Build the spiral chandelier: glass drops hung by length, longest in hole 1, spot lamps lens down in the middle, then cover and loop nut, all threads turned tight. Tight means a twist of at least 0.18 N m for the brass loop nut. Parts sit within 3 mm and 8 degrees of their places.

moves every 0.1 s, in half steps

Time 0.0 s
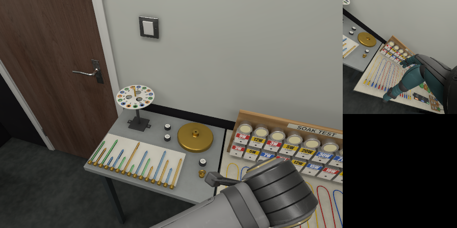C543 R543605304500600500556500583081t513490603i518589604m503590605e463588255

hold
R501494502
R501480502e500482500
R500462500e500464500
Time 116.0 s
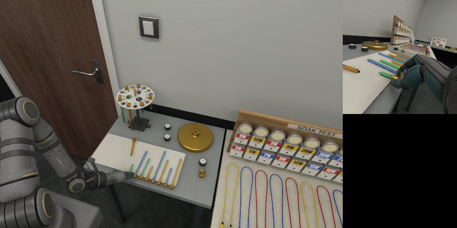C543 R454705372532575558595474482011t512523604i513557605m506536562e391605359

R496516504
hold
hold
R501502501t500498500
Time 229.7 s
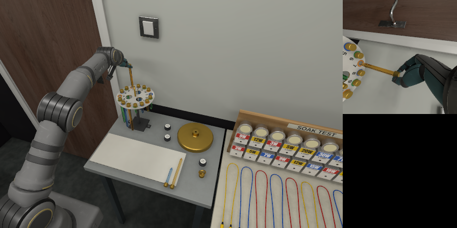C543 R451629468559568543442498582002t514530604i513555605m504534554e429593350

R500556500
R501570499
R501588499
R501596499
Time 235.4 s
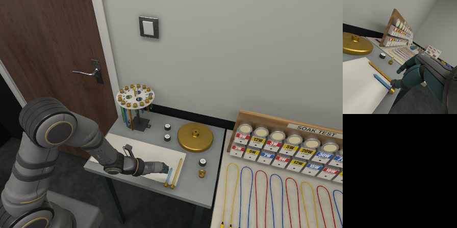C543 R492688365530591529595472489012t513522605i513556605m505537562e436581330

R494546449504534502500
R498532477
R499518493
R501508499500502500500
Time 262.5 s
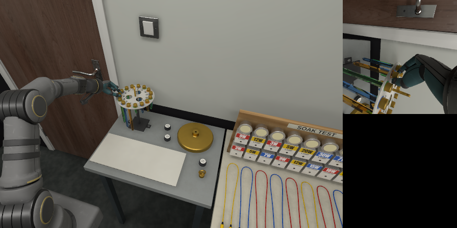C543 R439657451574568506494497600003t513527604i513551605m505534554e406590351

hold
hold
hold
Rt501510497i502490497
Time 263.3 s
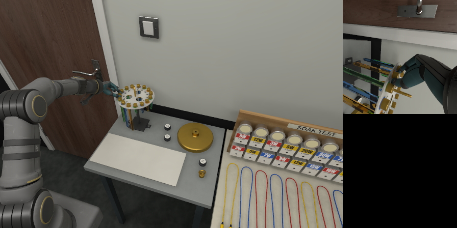C543 R438658451573568506494497600005t513525605i513553606m505534554e406590351

Rt500498500i500502500
Rt500496500i500503500
Rt500496500
Rt500495500
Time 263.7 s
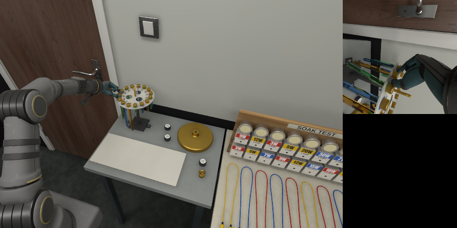C543 R438658451574568506494497600008t513524604i513556606m505534554e406590351

hold
Rt500496500
hold
Rt501495501
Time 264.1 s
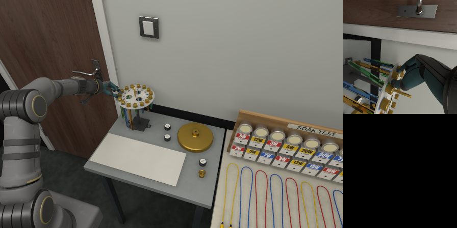C543 R438658451574568506494497600010t513523604i513556606m505534554e406590351

hold
hold
Rt500495501
hold
hold
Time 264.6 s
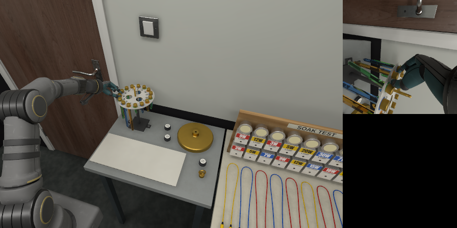C543 R438658451573568506494497600010t513522604i513556606m505534554e406590351

R503496497
R503490497
R503478497t499495501
R510462490504502504500t499495501
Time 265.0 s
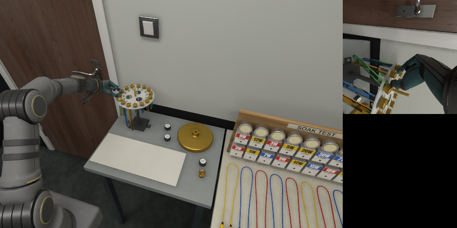C543 R439656451573568506494497600012t514520605i513556606m505534554e406590351

R521448478509506513500
R537444463513512523500t499497500
R553450448513518526500t500502500m500501503
R573464435513524529500t500504499m500501506
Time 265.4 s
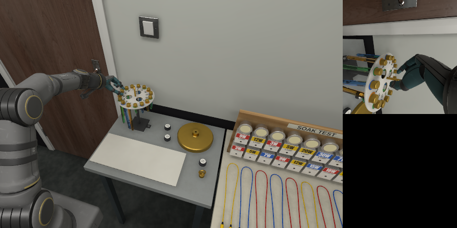C543 R445647444565576506503490599014t513519605i513556606m505534555e409583344

R595476426513532532500m501501506
R610490425513538534500m500501504
R617506432513542537500m500501502
R621526445511544536500
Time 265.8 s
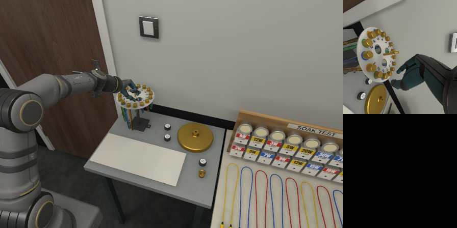C543 R464646431547588500529485595012t513522604i513557606m505535560e415578336

R619546458510546537500m500501501
R616566469510546537500m500501501
R608584479511544536500m500501501
R600602484511540533500m500501501
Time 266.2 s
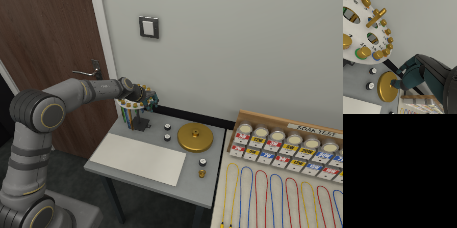C543 R483659425525597495557489582012t513522604i513557606m505536561e424582340

R591616487510534532500
R576628487510528529500m500500501
R560638488509522527500
R541626492508516523500
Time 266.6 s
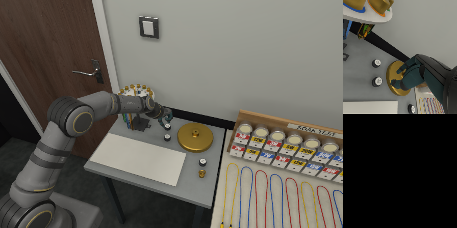C543 R495682423507600498571497570012t513522604i513557606m505536562e437594347

R523598495505508517500
R511562498504504510500
R501532499
R501514499
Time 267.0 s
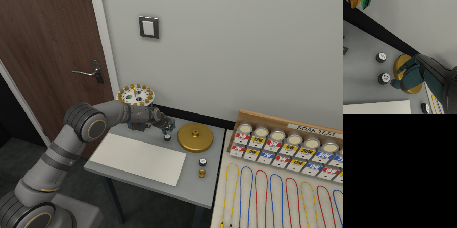C543 R497693423500600500573500568012t513522604i513557606m505536562e443602350

hold
hold
hold
hold
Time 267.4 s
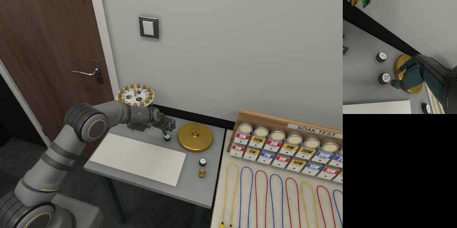C543 R498694423500600500573500568012t513522604i513557606m505536562e443602350

hold
R499498501
hold
hold
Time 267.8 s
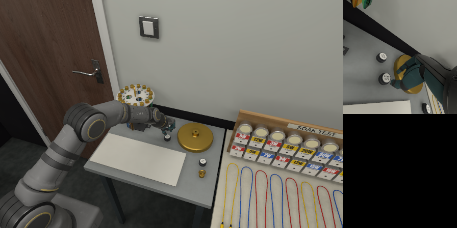C543 R497694423500600500573500568012t513522604i513557606m505536562e443602350

hold
hold
hold
Ri500502500m500500501
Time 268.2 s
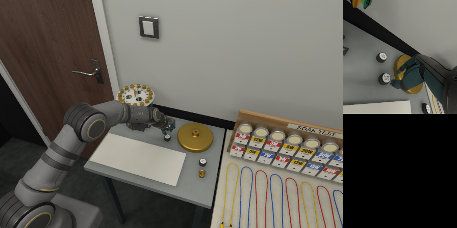C543 R497694423500600500573500568012t513522604i513557606m505536562e443602350

Rt499492502i500511501m500501511
Rt499480502i501521501m499514531
Rt500472499i504525499m499534539
Rt500476497i504520498m498551530
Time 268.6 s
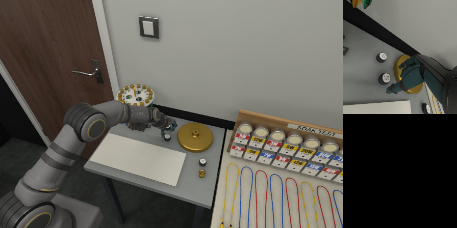C543 R497694423500600500573500568045t512504606i514576607m504548593e443602350

Ri506513497m501537512
Rm502523501
hold
hold
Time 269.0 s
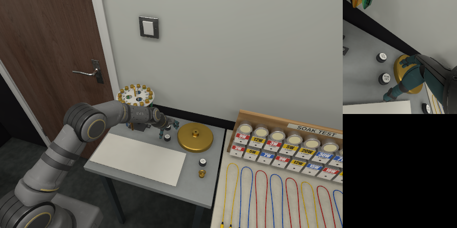C543 R497694423500600500573500568081t512490603i520589604m505588605e443602350

hold
hold
hold
hold
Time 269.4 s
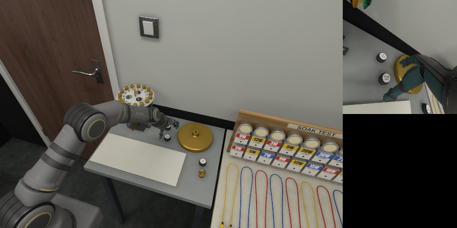C543 R497694423500600500573500568081t512490603i520589604m506589605e443602350

hold
hold
hold
hold
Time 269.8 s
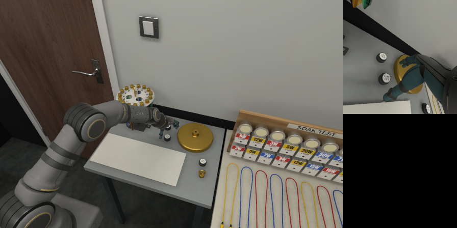C543 R497694423500600500573500568081t512490603i520589604m506589605e443602350

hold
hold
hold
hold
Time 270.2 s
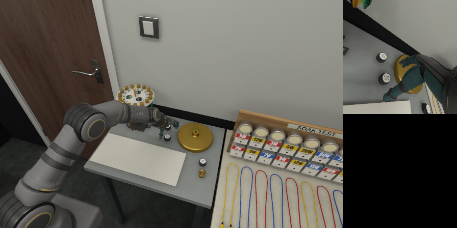C543 R497694423500600500573500568081t512490603i520589604m506589605e443602350

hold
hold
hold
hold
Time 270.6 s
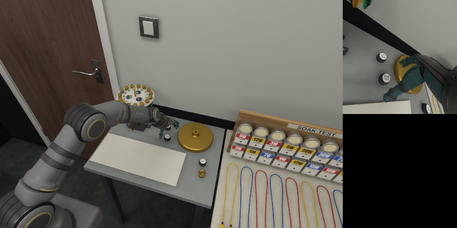C543 R497694423500600500573500568081t512490603i520589604m506589605e443602350

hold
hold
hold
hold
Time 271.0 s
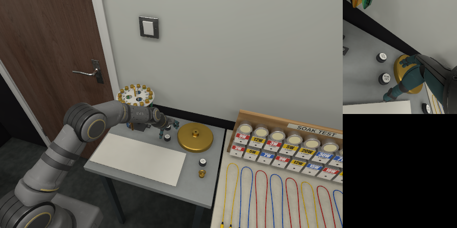C543 R497694423500600500573500568081t512490603i520589604m506589605e443602350

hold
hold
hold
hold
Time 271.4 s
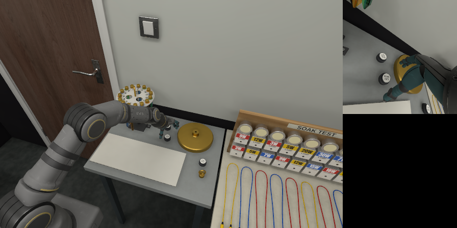C543 R497694423500600500573500568081t512490603i520589604m506589605e443602350

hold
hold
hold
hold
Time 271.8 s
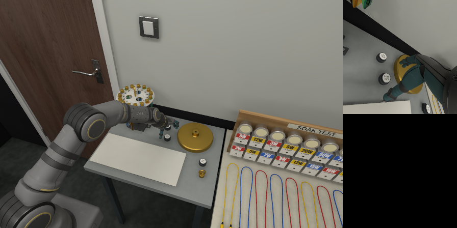C543 R497694423500600500573500568081t512490603i520589604m506589605e443602350

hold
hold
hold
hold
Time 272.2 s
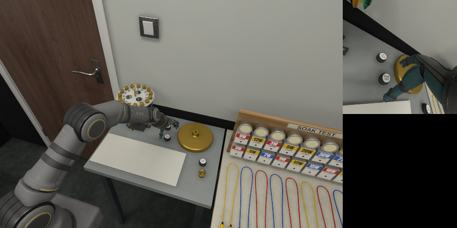C543 R497694423500600500573500568081t512490603i520589604m506589605e443602350

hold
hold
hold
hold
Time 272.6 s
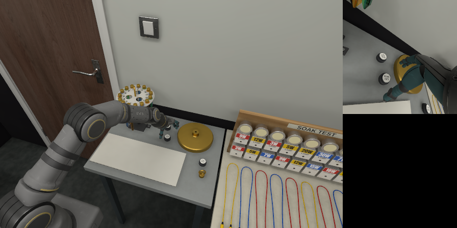C543 R497694423500600500573500568081t512490603i520589604m506589605e443602350

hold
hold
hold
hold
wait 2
